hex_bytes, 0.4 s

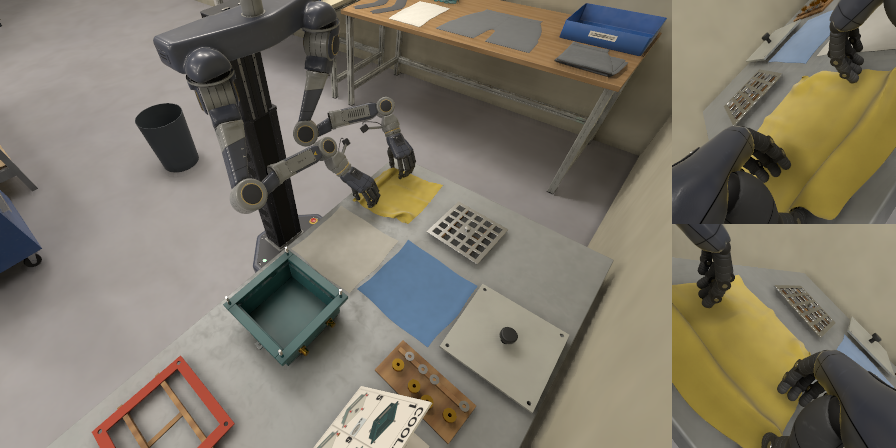R 59 894 872, 13 99 -6, 90 -14 -41, 44, tips 15 17 124, 21 76 125, 4 76 125, -13 77 122, -28 79 109. L 185 893 1008, 6 99 -13, -42 14 90, 44, tips 15 -17 124, 21 -77 126, 4 -76 125, -13 -77 121, -28 -79 109. Base. Camera 916, -4 76 65, 100 5 0

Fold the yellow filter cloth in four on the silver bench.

7F781E7968008008008958008008008008008008008008008008008008008008007FB7E579680080080089C800800800800800800800800800800800800800800800800800800
